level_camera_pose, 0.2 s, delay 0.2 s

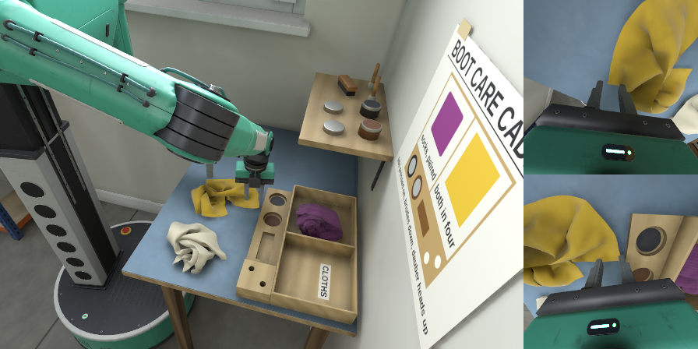R 22 686 669, 1 100 0, 100 -1 -1, 30. L -126 681 775, -2 100 1, 11 1 -99, 30. Base. Camera 731, 5 66 75, 100 -7 0
R506671417501600500600499499030 L469670444498600501511501401030 B500500500

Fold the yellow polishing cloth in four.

R506677417501600500600499499030 L469677443499600501511501401030
